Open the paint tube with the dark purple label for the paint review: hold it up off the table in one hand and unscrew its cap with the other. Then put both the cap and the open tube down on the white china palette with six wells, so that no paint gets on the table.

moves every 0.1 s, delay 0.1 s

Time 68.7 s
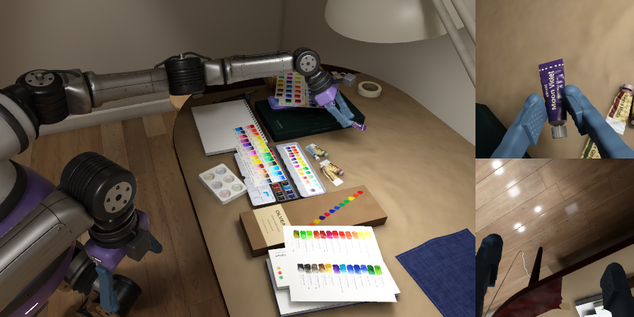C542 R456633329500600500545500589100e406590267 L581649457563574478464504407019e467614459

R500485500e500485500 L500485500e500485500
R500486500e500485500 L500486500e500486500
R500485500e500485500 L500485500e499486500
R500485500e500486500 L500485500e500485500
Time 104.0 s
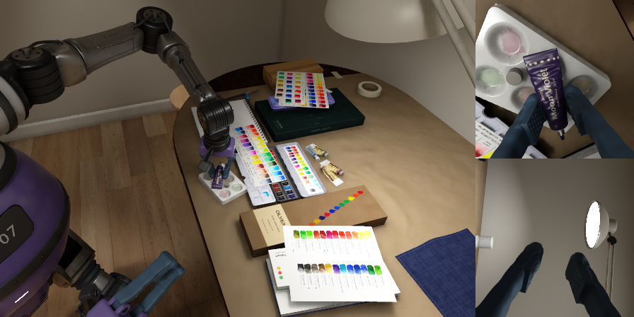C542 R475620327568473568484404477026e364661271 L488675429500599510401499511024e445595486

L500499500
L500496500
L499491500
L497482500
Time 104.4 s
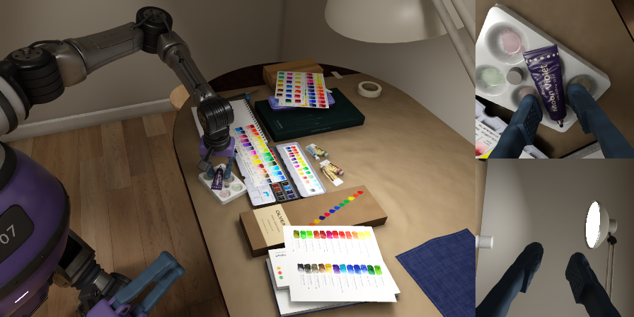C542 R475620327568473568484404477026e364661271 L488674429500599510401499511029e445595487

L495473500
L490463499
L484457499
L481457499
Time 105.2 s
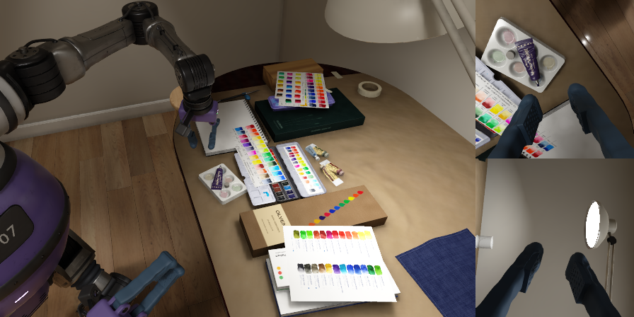C542 R475620327568473568484404477026e364661271 L478646428501599510401500511029e437592492

hold
hold
L500501500
hold
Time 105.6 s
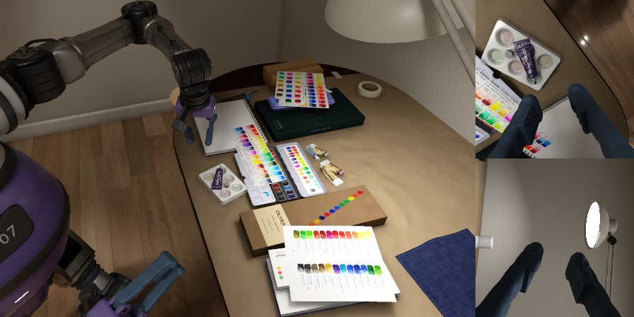C542 R475620327568473568484404477026e364661271 L477643428501599510401499511029e437592492

hold
hold
hold
hold
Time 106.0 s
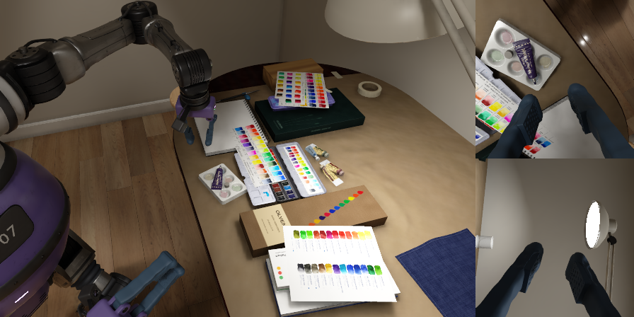C542 R475620327568473568484404477026e364661271 L477644428500599510401499511029e437592492

hold
hold
hold
hold
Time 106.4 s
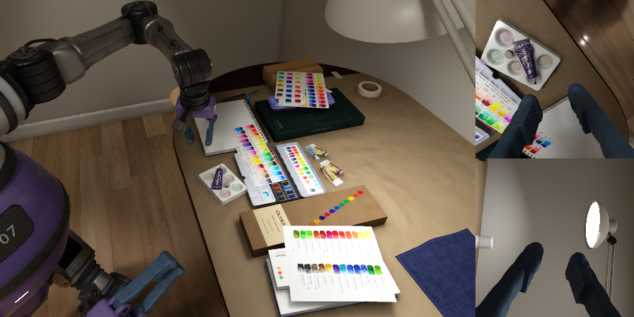C542 R475620327568473568484404477026e364661271 L477644428500599510401499511029e437592492

done
